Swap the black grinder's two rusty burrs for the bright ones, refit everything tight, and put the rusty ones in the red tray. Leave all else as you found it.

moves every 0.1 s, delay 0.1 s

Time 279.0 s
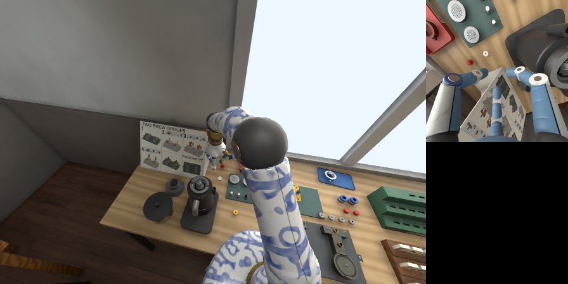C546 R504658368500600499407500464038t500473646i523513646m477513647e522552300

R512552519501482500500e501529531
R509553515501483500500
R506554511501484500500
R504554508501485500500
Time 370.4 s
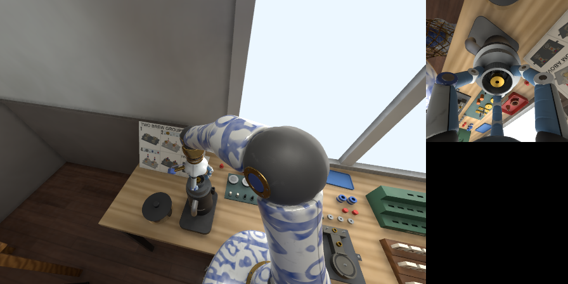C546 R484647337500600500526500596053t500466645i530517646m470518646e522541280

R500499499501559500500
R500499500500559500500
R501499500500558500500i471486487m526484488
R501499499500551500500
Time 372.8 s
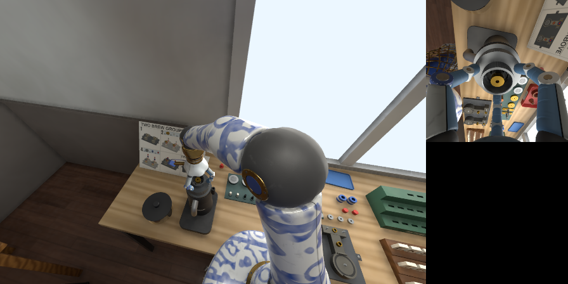C546 R484647337500600501544499590069t500457646i537521647m464521646e522541279

R500500500499442499500
R501500500499442499500
R500500500500442500500
R500500500500442500500e504500502
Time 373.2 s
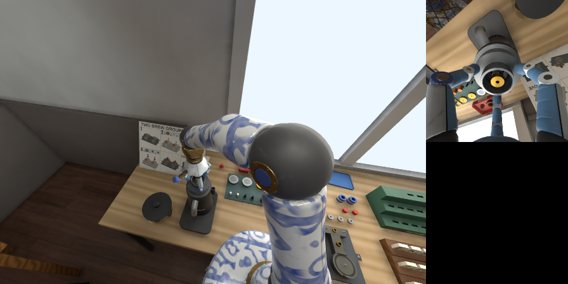C546 R484647337500600500461500592069t500457646i537521647m464521646e525541282

R500499500500442499500
R500500500500441499500
R501500501499442500500
R500500500499442500500
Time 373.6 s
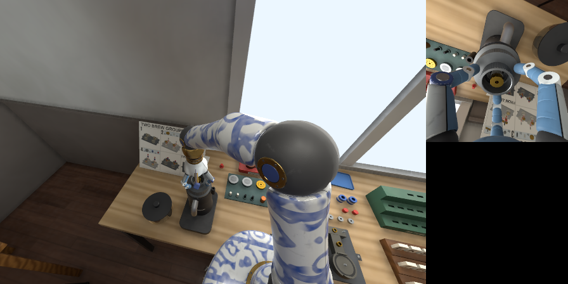C546 R484647337500600501404500530069t500457646i537521647m464521646e527541283

R500500500500441499500
R500500500500442499500
R500500500500442500500
R500500500500443500500
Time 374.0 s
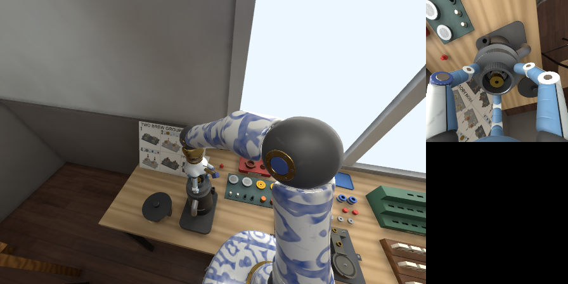C546 R484647337500600500415500447069t500457646i537521647m464521646e530541286

R500499499500449500500
R500499500500457499500
R501500500500468499500
R501500500500479500500
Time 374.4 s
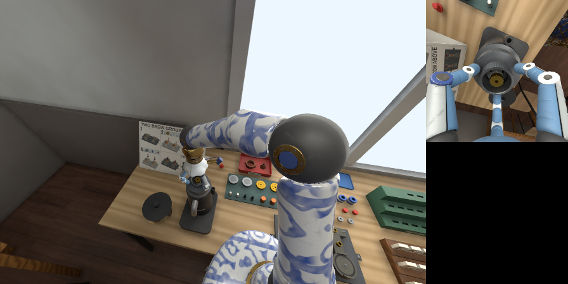C546 R484647337500600501470501405069t500457646i537521647m464521646e533542288

R500500500500489500500
hold
hold
hold
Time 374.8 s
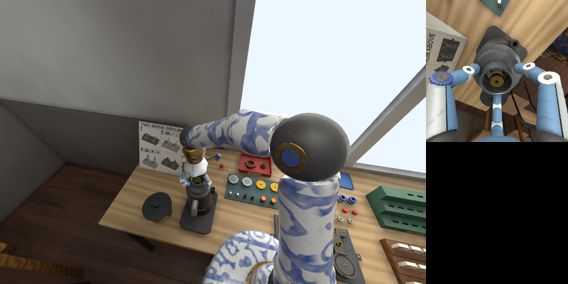C546 R484647337500600501484501401069t500457646i537521647m464521646e534542288

Rt500502500i497499500m502499500
Rt500504500i496498500m504498500
Ri496498500
Rt500504500i496498500m504498500
Rt500504500i496498500m504497500
Ri496498500
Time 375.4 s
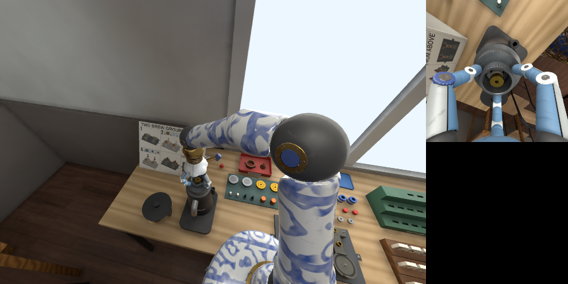C546 R484647337500600501484501401061t500461646i533519647m467519646e534542288

Rt500501500i496498500m504497500
Rt500504500i494497499m505497499
Rt500512497i484491495m516491495
Rt500521493i475486489m525486489
R500500500500501500500t500522492i473484487m527484487
R500500500500508500500
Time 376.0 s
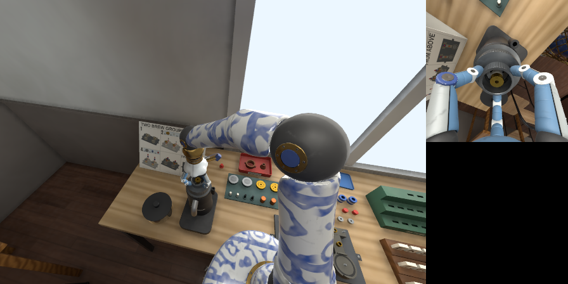C546 R484647337500600501484501401053t500465646i530517646m470518646e534542288

R500499500500518501500m526484488
R500499500500531501500i473486488
R500499500500542500500
R500499500500551500500
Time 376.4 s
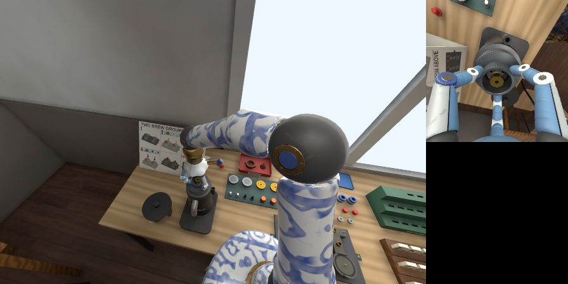C546 R484647337500600500452500412053t500465646i530516646m471518646e533542288

R500499500500557501500
R501499500500559501500
R501499500500559500500
R500499499500559500500
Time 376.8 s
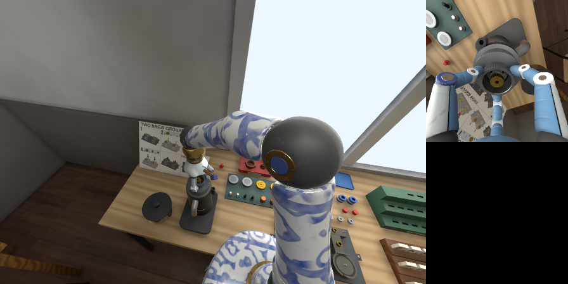C546 R484647337500600500403500476053t500465646i530517646m471518646e530541286

R500499499501559501500
R500499500501560501500t500520493m525483488
R500499500500559500500e491499493
R500499500500559500500
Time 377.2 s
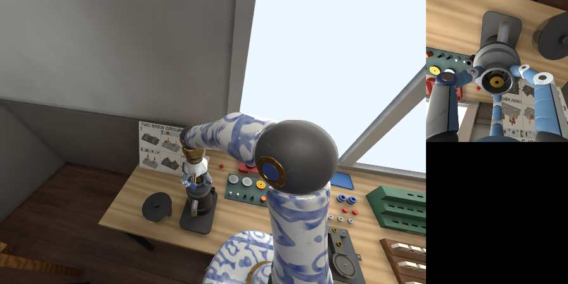C546 R484647337500600500420500559053t500465646i530517646m471518646e527541283

R500499499501559500500
R501499499501559501500
R501499499501559501500
R500499499500559500500
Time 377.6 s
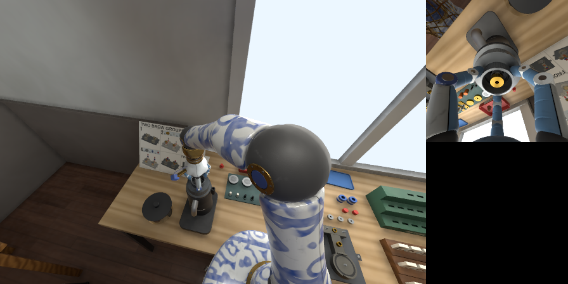C546 R484648337500600500493500600053t500465646i530517646m471518646e524541281

R500499499500559500500
R500499499501560500500m525482487
R501499499501560500500
R500499499500559500500
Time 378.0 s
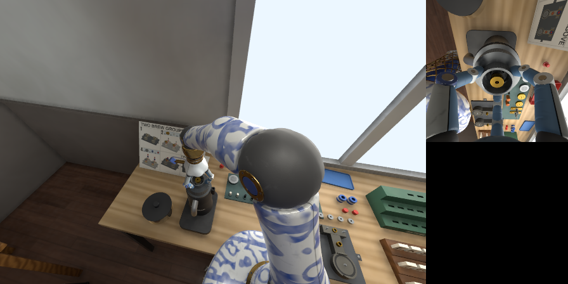C546 R484648337500600500573500569053t500465646i530517646m471518646e521541279

R500499499500558500500
R500499499500551500500
R500499499500543500500
R500499499500532500500
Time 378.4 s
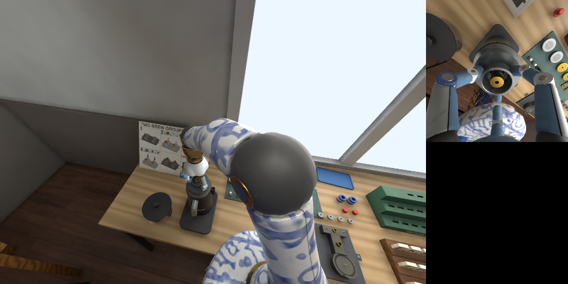C546 R484648337499600500600501497053t500465646i530517646m471518646e518541277

R500499499500522499500
R500499499500512499500i473487488m524482488
hold
hold
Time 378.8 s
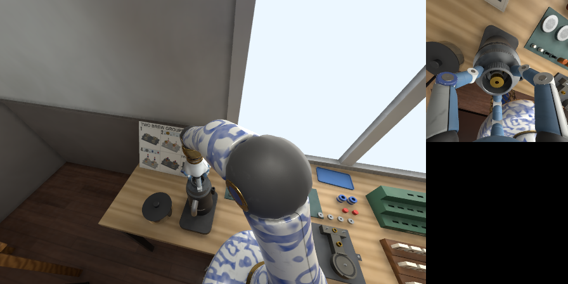C546 R484648337500600500595500469053t500465646i530517646m471518646e517541277

R500499499500499500500t500515495i479490492m519486492
R500499499500498500500t500505499i493496498m507495498
R500499499500497500500t500499500i501500500m500501500
R500499499500495500500t500499500m499501500
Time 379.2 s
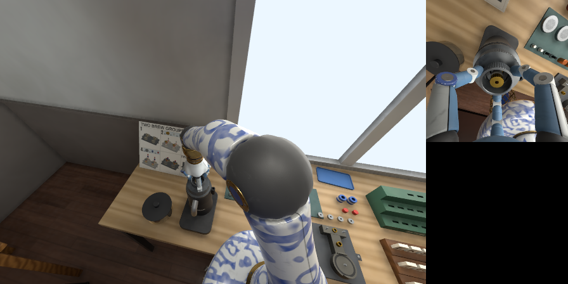C546 R484648337500600500595500470055t500464646i530517647m470518646e517541277

R500499500500488500500t500499500i501500500m499501500
R500499500500480500500t500498500i501500500m498501500
R500500500500468499500t500494500i505503500m495503500
R500500500500458499500i506503500m495503500
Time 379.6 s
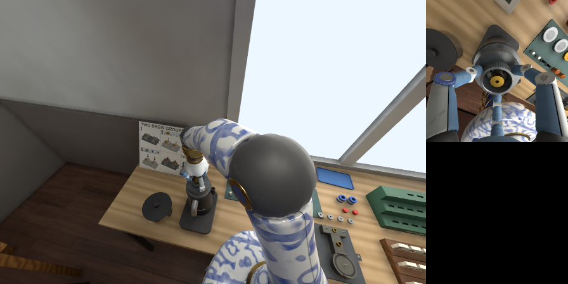C546 R484647337500600500600500492060t500462646i533519647m468519646e518541277

R500500500500450500500t500497500e504500502
R501500500500444500500i502501500
R501500500500442500500t500500501
R500499500499442500500m499500500
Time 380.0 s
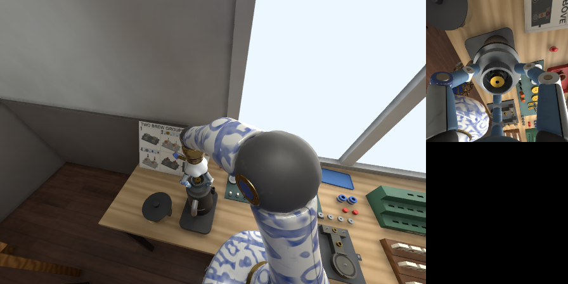C546 R484647337500600501577500563069t500458646i538522647m464522646e520541278

R500499500499442499500
R500500500500442499500
R500500500500442500500
R500500500500442500500
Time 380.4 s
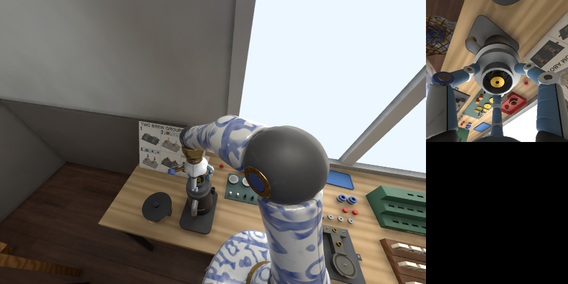C546 R484647337500600500503500600070t500458647i538522647m463521646e523541280

R500500500499441500500
R500500500499441499500
R500500500500442500500
R500500500500442500500
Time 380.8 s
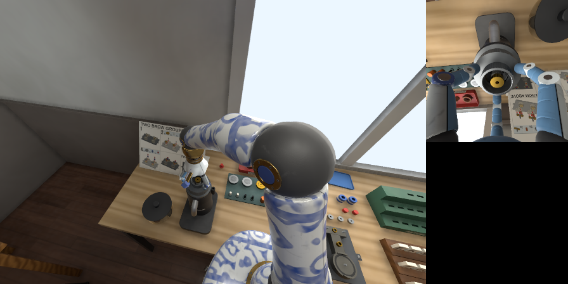C546 R484647337500600500425500566070t500458647i538522647m463521646e526541282

R501499500500442500500
R500500500500442499500
R500500500500442499500
R500500500499442500500
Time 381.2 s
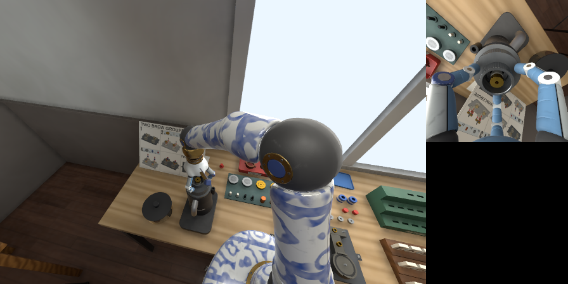C546 R484647337500600501401500487070t500458647i538522647m463521646e529541284

R500500500499442500500
R501500500500443500500e505501504
R500500500500449500500
R500499500500457499500
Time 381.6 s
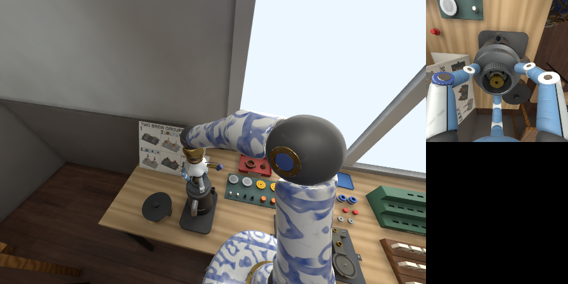C546 R484647337500600500444500417070t500458647i538522647m463521646e532541287

R500499500500468499500
R500500500500478500500
R500500500500489501500
hold
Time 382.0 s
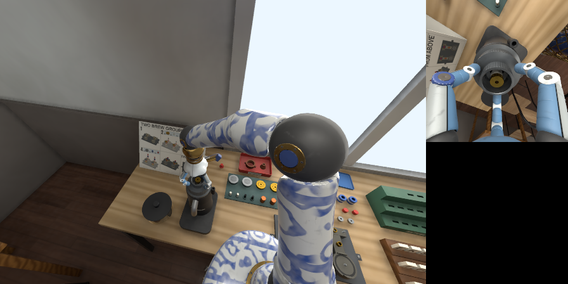C546 R484647337500600500483500401070t500458647i538522647m463521646e534542288

R500500499500500500500
hold
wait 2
Rt500506500i495498500m504498500
hold
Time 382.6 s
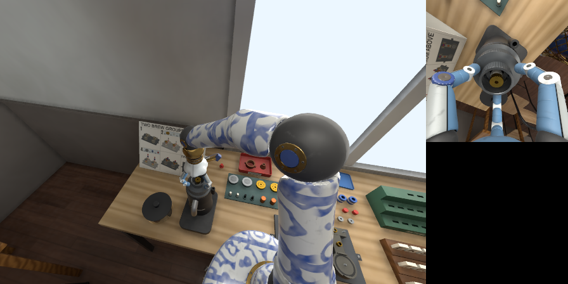C546 R484647337500600500484500401070t500458647i538522647m463521646e534542288

Rt500506500i495497500m504497501
Rt500506500i495497500m504497500
Rt500501500i495497500m504497500
Ri495497500m505497500
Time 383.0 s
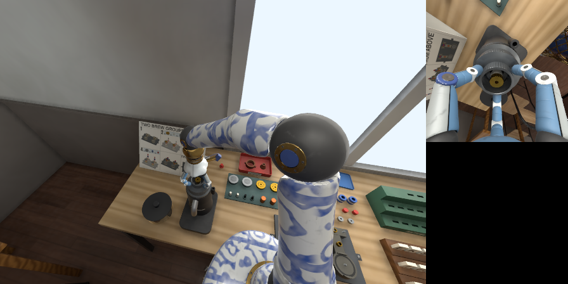C546 R484647337500600500484500401059t500463647i532519647m467519647e534542288

Rt500503499i498499499m502499499
Rt500513496i489493496m511494496
Rt500521493i478488491m521488491
Rt500525491i472484487m527484488
R500499500500504500500i473483487
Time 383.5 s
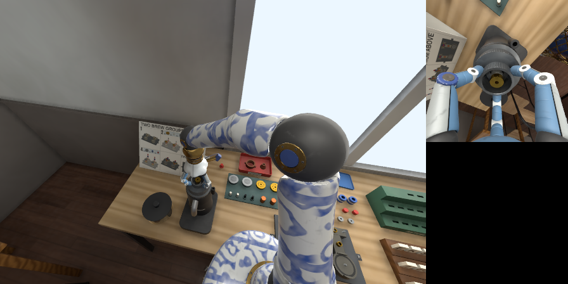C546 R484648337500600500484500401054t500465646i530518646m470517646e534542288

R500499500500513500500
R501499500500525500500
R501499500500537500500
R501499500500546500500
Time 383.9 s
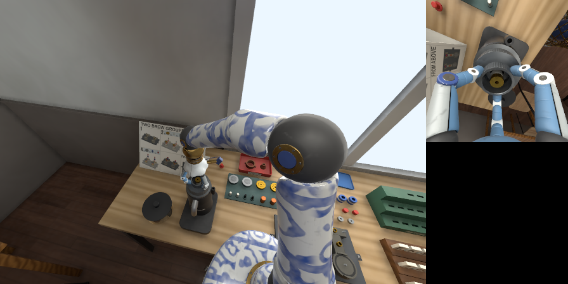C546 R484648337500600500459500409053t500465646i530517646m471517646e533542288

R500499499501552500500
R500499499501554500500
R501499499500555501500
R501499500500555501500
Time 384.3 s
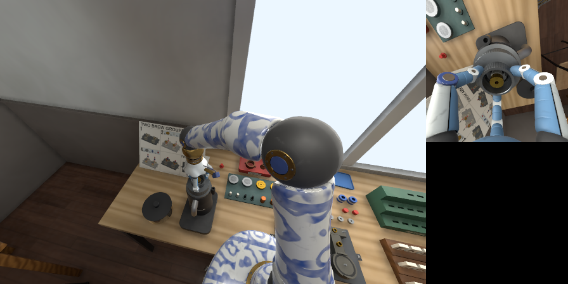C546 R484648337500600500407500462053t500465646i530517646m471517646e530541286

R500499499500555500500
R500499499500555500500
R500499499500555500500
R500499499501555500500
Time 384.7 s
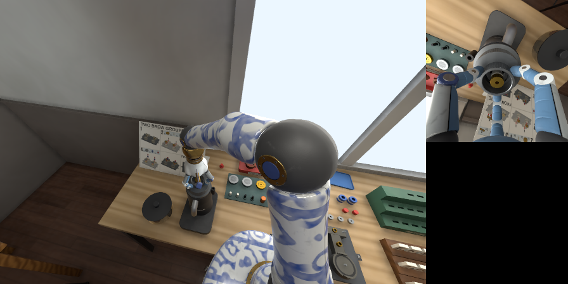C546 R484648337500600500409500541053t500466646i530518646m471518646e527541284

R500499499501555500500
R500499499501555501500
R500499500500555501500
R500499500500555500500
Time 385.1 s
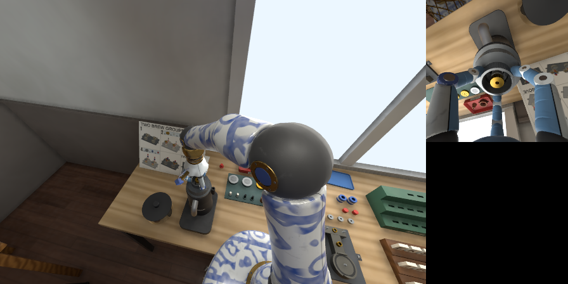C546 R484648337500600500467500594053t500466646i530518646m471518646e525541282

R500499500501555500500
R500499499501554500500
R500499499501555501500m525483488e491500493
R500499500500555500500
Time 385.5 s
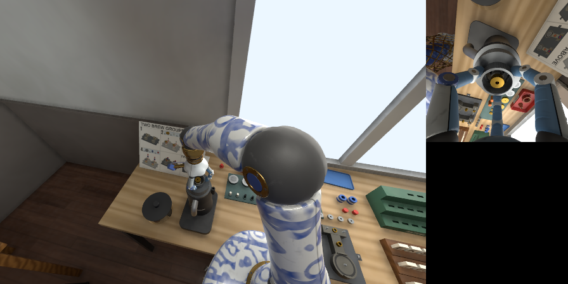C546 R484648337500600500546500589053t500466646i530518646m471518646e522541280

R500499500500555500500
R500499500501552500500
R500499499501546500500
R500499500500538500500
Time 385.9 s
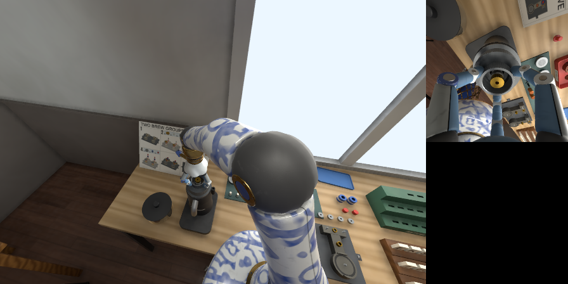C546 R484648337500600500595500531053t500466646i530518646m471517646e519541278

R500499500500531500500
R500498500501526500500
R500498500500522500500
R500500500500495500500i471485487m522480488
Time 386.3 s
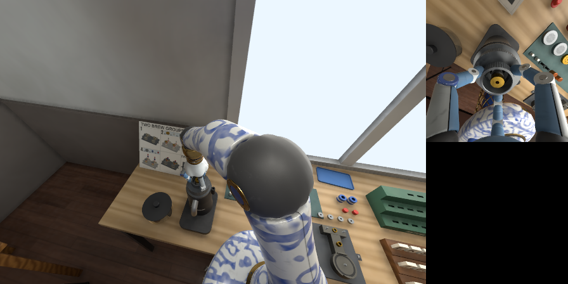C546 R484648337500600500599500488053t500466646i532516647m473519646e517541277

hold
hold
Ri474481487m526484488
hold
Rt500517495i482486492m519488493
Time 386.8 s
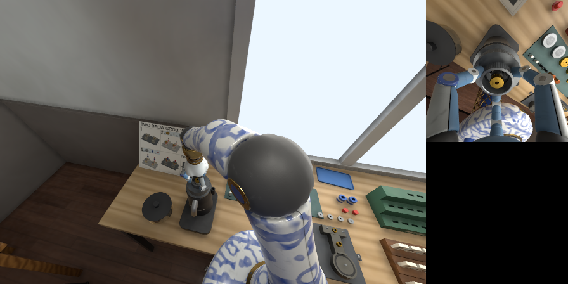C546 R484648337500600500600500496053t500466646i529519646m469516646e517541277

R500499500t500505499i494496499m506496499
R500498500t500499500i500501500m499500500
Rt500499500i501501500m499500500
R500496500t500498500i501501500m499500500
R500487500t500498500i502500500m499500500
R501478501500499500500t500494500i506502500m496503500
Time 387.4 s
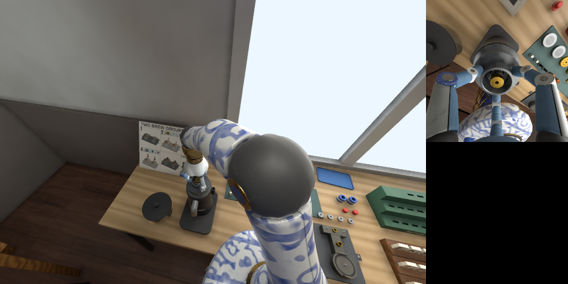C546 R484647337500600500600500496058t500463647i531521647m467517647e518541277

R503475505499496500500m495504500
R506479512499492499500i505501500m496504500
R512489524500487499500m499502500
R517502534500482500500t500499500
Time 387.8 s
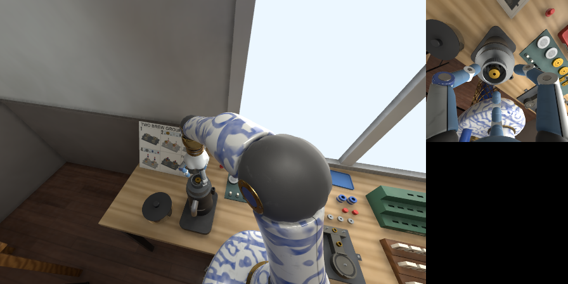C546 R485638340500600500600500502069t500458647i536522647m463520647e520540276

R520513541500478500500
R521520543500474500500
R521525541500471500500
R520528540500469500500
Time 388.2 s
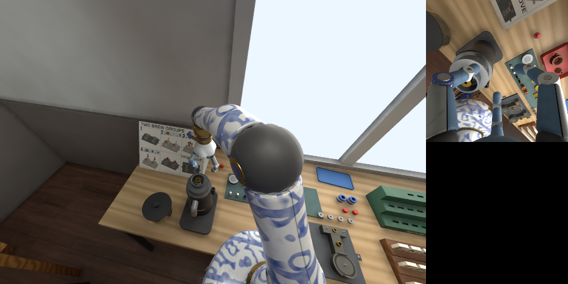C546 R493642356500600499594500533070t500457647i537522647m463521647e519545287

R519530539501468500500
R519532537501468500500
R518533536501467500500
R517535535500467501500
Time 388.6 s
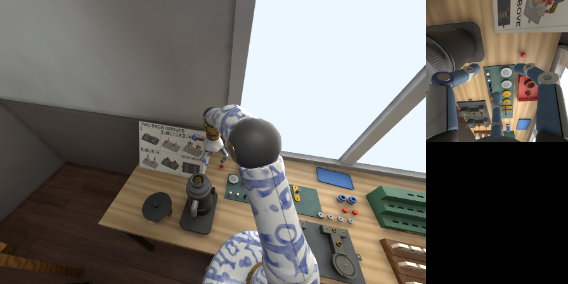C546 R501655373500600499569500572070t500457647i537522647m463521647e520555303

R516538533500468500500
R515540531501469500500
R514541529501471500500
R513543526501473501500
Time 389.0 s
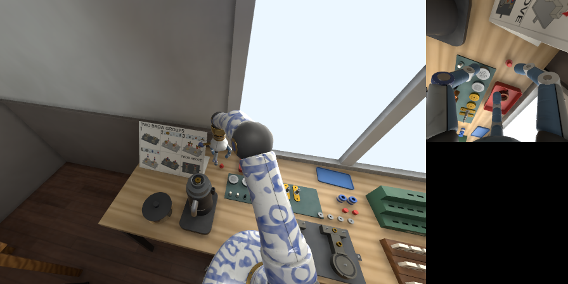C546 R508671387500600499529501596070t500457647i537522647m463521647e525570318

R510544520501476501500
R507542515501479500500
R504533509501486500500
R501522504501491500500
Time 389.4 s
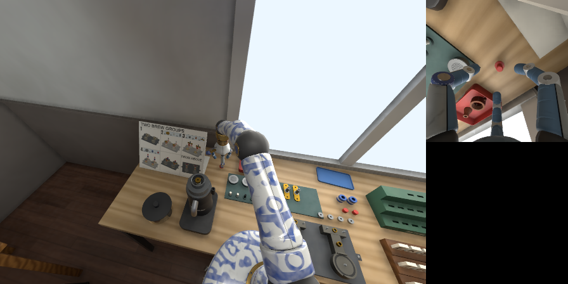C546 R513689396500600499493501600070t500457647i537522647m463521647e529586328

R500511500
hold
R500500500
hold
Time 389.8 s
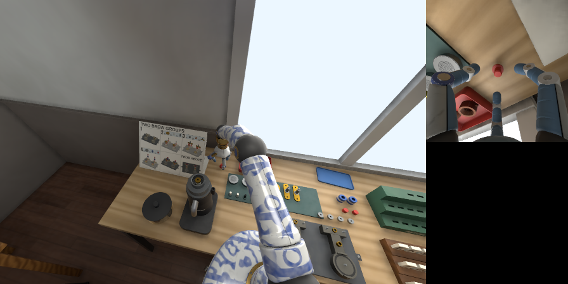C546 R513695397500600500485500599070t500457647i537522647m463521647e529590330

R500501500t500504500i497498500m503498500
R501508501t500509500i492495500m508495500
R501515502t500512500i489494500m511494500
R501518501t500513500i489494500m511494500
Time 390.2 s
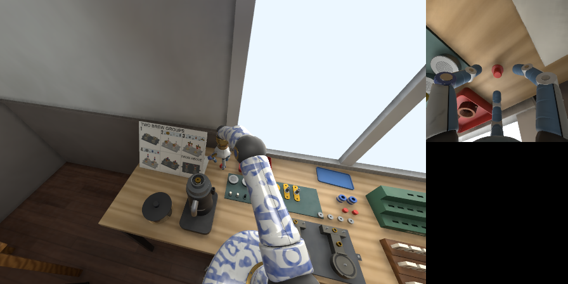C546 R513698398500600500485500599059t500463647i533519647m467519647e529591330

R500515500t500504499i496497499m504498499
R500508500t500511497i487492495m513492495
R500503500t500501500i499499500m502499500
Rt500508498i490494497m510494497
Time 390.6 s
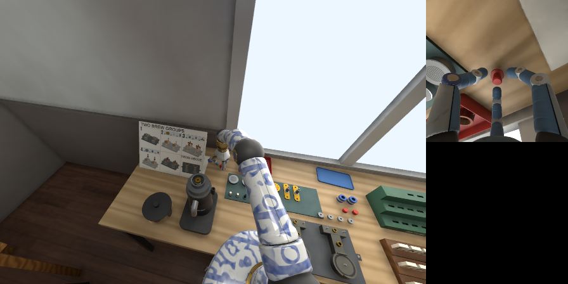C546 R513703398500600500485500599033t500475645i521512645m479512645e529596331

Rt500498501i502501502m498502502
Rt500505499i494497498m506497498
Rt500501502i500500502m500500502
Rt500502501i498499501m501499501
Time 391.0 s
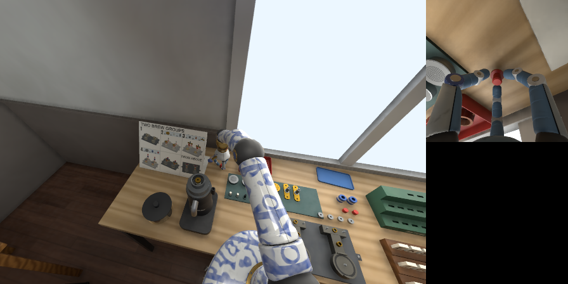C546 R513703398500600500485500599027t500478645i518510645m482511645e529596331

Rt500502501m501499502
Rt500505500i497498501m503498501
Ri497498500m504498500
Rt500505500i496498500m505497500
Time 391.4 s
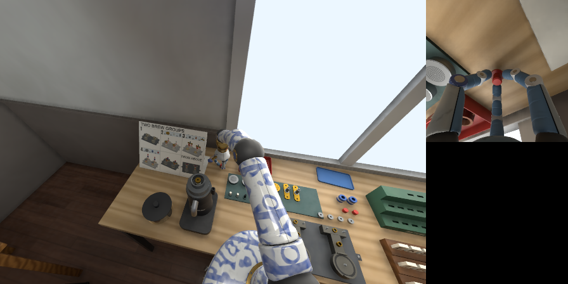C546 R513703398500600500485500599022t500481646i517509647m484509647e529596331

Rt500505500i495497500m505497500
Rt500505500m504497500
Rt500502499i497498499m503498498
Rt500510494i486492491m514492491
